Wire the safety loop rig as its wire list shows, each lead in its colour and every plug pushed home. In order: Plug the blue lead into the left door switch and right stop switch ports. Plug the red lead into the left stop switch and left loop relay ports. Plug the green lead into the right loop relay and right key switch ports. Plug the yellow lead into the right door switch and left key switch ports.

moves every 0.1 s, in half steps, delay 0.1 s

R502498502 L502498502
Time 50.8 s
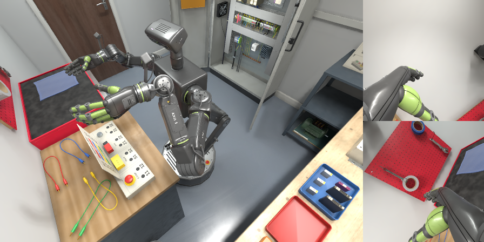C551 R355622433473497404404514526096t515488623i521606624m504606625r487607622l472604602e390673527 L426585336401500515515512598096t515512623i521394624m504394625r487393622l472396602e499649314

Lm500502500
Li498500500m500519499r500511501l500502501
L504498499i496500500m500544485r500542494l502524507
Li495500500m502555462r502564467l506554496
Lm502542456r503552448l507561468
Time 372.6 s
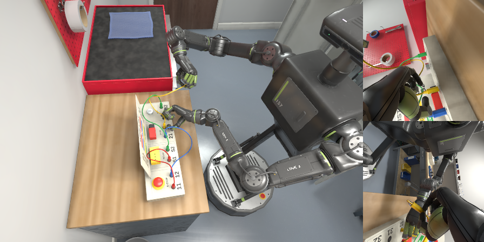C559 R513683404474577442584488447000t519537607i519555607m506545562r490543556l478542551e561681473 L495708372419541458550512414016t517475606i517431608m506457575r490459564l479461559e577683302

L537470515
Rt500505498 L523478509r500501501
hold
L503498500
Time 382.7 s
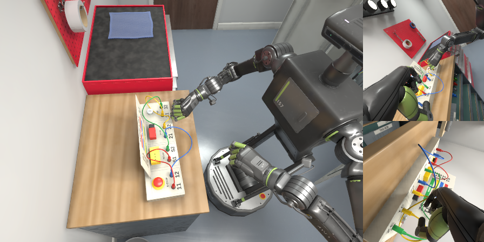C559 R499703388411541519483507402015t517526606i517568607m506543574r490540566l479539559e584710458 L559670315475593528560538430030t516484607i516423608m506457574r490460566l479461559e637658238

hold
hold
Re508512485
Re521528463
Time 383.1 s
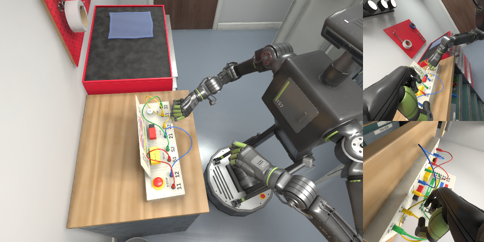C559 R499703388411541519483507402015t517526606i517568607m506543574r490540566l479539559e584710458 L559670316475593529560538430030t516484607i516423608m506457574r490460566l479461559e638657238

R501498502e531538447
Re533536440
Re533532437
Re530530434
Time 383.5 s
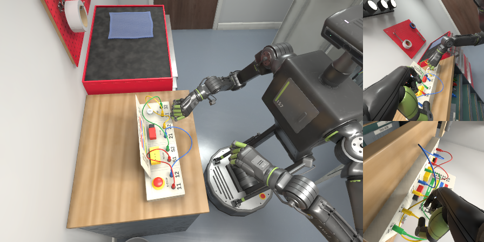C559 R499703388411541518483507402015t517526606i517568607m506543574r490540566l479539559e589717448 L559670316475593529560538430030t516484607i516423608m506457574r490460566l479461559e638658238

R501498502e530526431
R501498502500502503500t500496500i500504500e528522431
R507496505t498490501i499510500e520512459
R514494507500500500500e509502498
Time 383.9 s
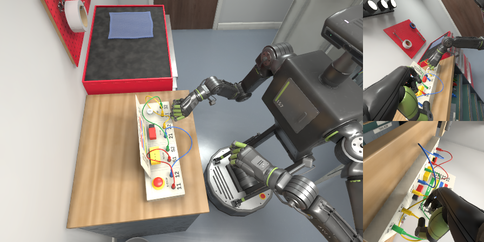C559 R500703387410540519483507402018t517524606i517570607m506543574r490540566l479539559e596722434 L559670315475593529560538430030t516484607i516423608m506457574r490460566l479461559e638658238

R525488513t499494501e510496518
R535484520t500498500
R539480535498498504500
R536478551498494507500
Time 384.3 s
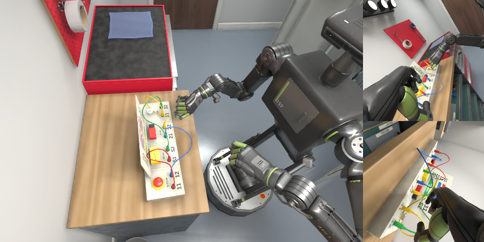C559 R505700390410540518483507402029t516516607i516578607m506543574r490540566l479539559e599722436 L559670316475593529560538430030t516484607i516423608m506457574r490460566l479461559e637658238

R526480567498490510500
R515480582496488511500e551456604
R510480591496486514500e557440612
R509480593496484514500e561422614
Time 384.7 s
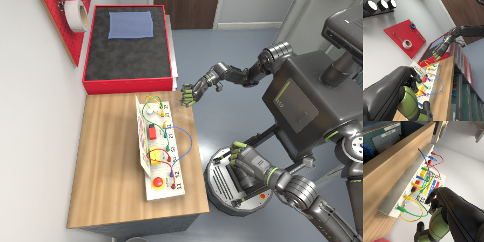C559 R510695405406534510491503401029t516516607i516578607m506543574r490540566l479539559e609716454 L559670316475593529560538430030t516484607i516423608m506457574r490460566l479461559e638658238

R508480588496486514500
R506480580496488514500
R504482575495490512500e544424560
R503484571496490511500e537462521
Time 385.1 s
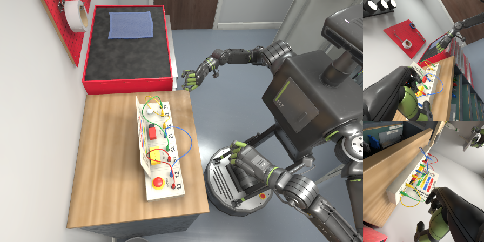C559 R511691424403524499501500400029t516516607i516578607m506543574r490540566l479539559e621697477 L559670316475593529560538430030t516484607i516423608m506457574r490460566l479461559e638658238

R504486563496492511500e528500492
R504488544497494508500e515514484
R503492524500496506500e505512488
R501494510500498503500
